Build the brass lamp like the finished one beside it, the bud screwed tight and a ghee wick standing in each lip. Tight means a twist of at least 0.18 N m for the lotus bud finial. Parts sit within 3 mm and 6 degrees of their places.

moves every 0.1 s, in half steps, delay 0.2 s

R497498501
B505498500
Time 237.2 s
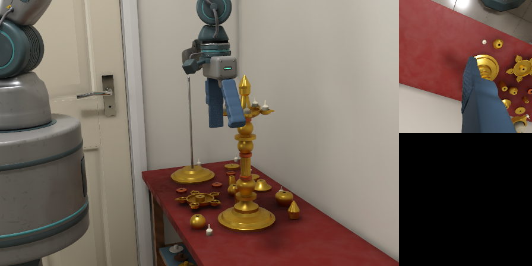C513 R506550508500600500461500592090e443415510

B517493500
B531486500
B540482500
B539483500
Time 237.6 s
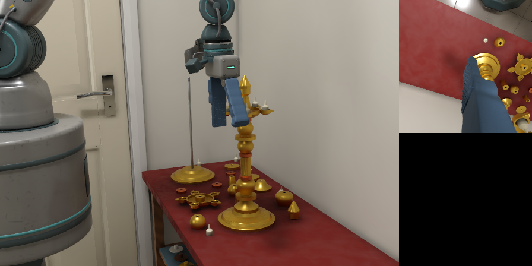C513 R512550508501600500461500592090e450415510

B528488500
hold
hold
hold
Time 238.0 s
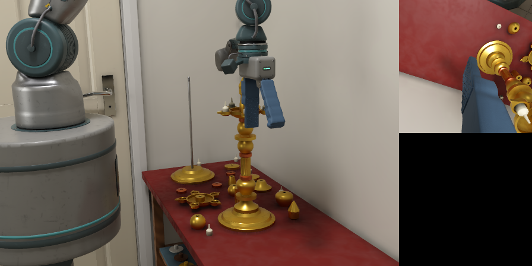C513 R526551508500600500461500592090e462415510

hold
hold
hold
hold
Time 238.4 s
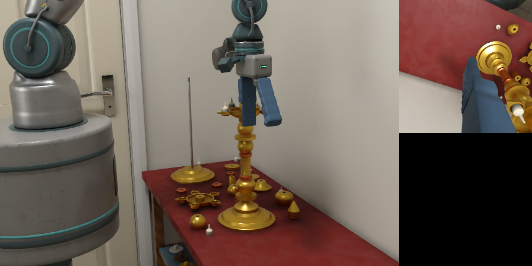C513 R525550508500600500461500592090e462415510

hold
hold
hold
R490492515502512496500
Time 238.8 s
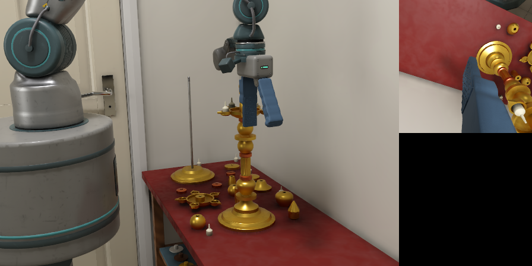C513 R525550508500600500461500592090e462415510

R479482534502526492500
R469462558503544486500
R463446576503558479500
R461440585503560475500
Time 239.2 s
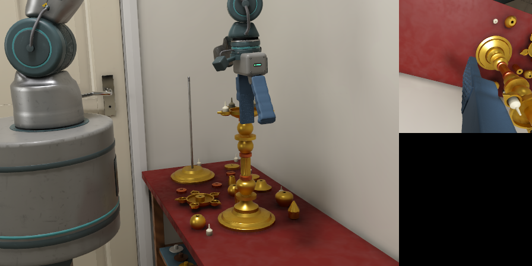C513 R522547514505600500477501597090e456412513

R460444587501552476500
R463458584500542478500
R468470580499534479500
R470484576499526479500
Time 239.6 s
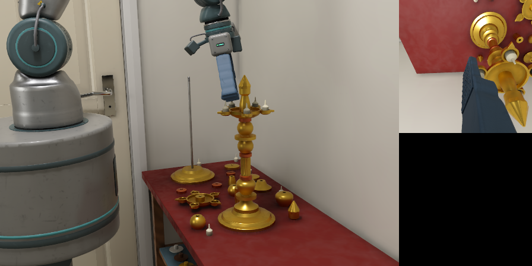C513 R514536531522598496514501599090e438405519

R470492575496522480500
R472502575496518480500
R477510575494516479500
R481520580493514477500
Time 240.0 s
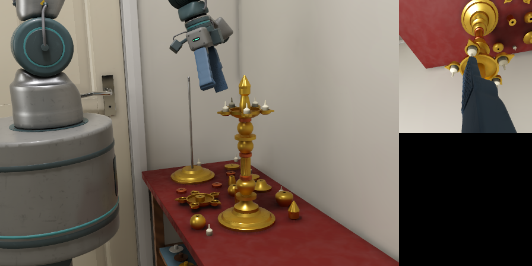C513 R509535546534593488530501596090e432404524

R485528582493512474500
R490536580490510471500
R495536573489508468500
R499524553491506473500
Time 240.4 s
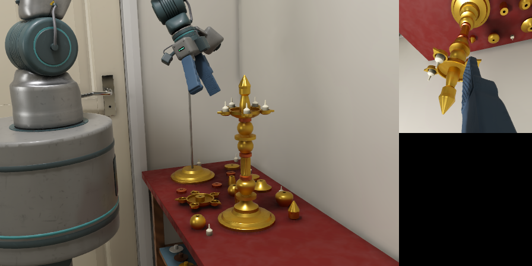C513 R506540563548585479538501593090e437408538

R500510527494502479500
R500500504497502488500
R499498497
hold
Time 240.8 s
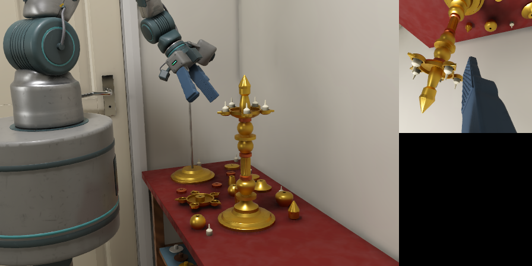C513 R506544571560575473540500592090e439413551

hold
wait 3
R498496495
R496494494
hold
